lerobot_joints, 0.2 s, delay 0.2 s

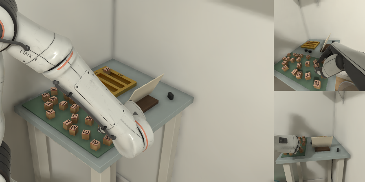R joints 46 4 140 57 71 -103, 459 -61 54, 11 69 -72, 99 -8 8, 4, tips 20 49 177, 22 86 178, 9 62 97, -14 58 86, -31 57 78. Torso joints 386. Camera -270 -539 769, 74 38 -55, 49 -87 6
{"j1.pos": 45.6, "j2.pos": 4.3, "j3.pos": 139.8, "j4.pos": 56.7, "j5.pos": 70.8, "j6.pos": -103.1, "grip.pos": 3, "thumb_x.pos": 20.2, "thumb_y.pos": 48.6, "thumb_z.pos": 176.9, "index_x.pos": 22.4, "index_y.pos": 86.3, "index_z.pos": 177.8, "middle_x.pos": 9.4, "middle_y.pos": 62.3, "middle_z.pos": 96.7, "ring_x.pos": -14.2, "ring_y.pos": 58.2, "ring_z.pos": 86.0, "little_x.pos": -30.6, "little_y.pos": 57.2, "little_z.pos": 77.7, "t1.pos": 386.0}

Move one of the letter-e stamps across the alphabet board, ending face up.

{"j1.pos": 45.5, "j2.pos": 5.0, "j3.pos": 140.0, "j4.pos": 57.5, "j5.pos": 70.9, "j6.pos": -104.7, "grip.pos": 0, "thumb_x.pos": 20.9, "thumb_y.pos": 52.7, "thumb_z.pos": 176.1, "index_x.pos": 22.7, "index_y.pos": 82.8, "index_z.pos": 176.9, "middle_x.pos": 9.3, "middle_y.pos": 62.2, "middle_z.pos": 96.5, "ring_x.pos": -14.5, "ring_y.pos": 58.6, "ring_z.pos": 86.0, "little_x.pos": -29.8, "little_y.pos": 57.2, "little_z.pos": 78.1, "t1.pos": 386.0}
